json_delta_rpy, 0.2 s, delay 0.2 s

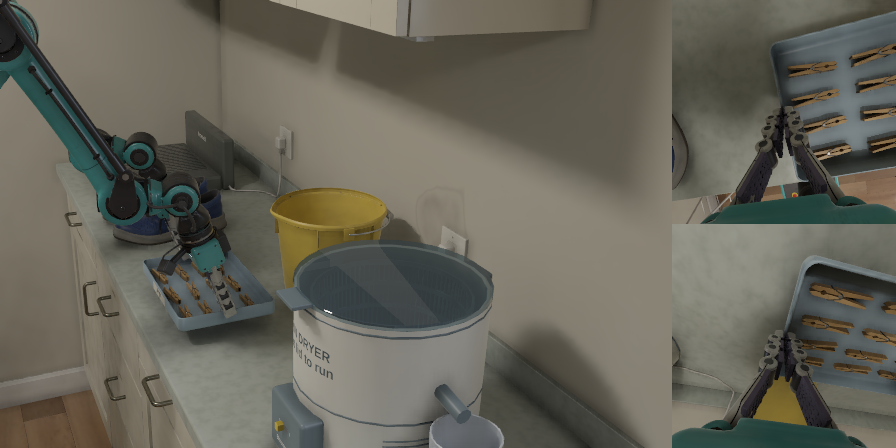R 567 -277 70, 32 0 -95, 0 100 0, 2. L 567 20 70, 33 -1 -95, -1 -100 1, 2. Camera 134 -1599 787, 42 83 -36, 90 -44 3

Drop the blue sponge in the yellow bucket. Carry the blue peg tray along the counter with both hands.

{"right": {"position": {"x": 0.5, "y": 43.2, "z": 0.1}, "grip": 0.00}, "left": {"position": {"x": 0.5, "y": 42.4, "z": -0.2}, "grip": 0.00}}
